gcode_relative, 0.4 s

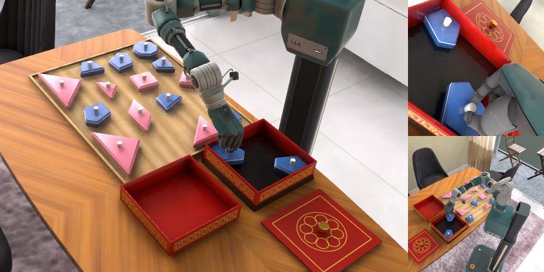R 477 -29 817, 1 0 -100, 23 97 0, 3, tips 16 34 124, 16 59 125, 7 45 62, -10 43 56, -22 42 51. Base. Camera 1622 486 1909, -68 -35 -65, -53 84 9

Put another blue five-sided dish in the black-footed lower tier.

G91 G1 X-0.2 Y0.2 Z-12.9 A0.0 B0.0 C0.0 S0.0
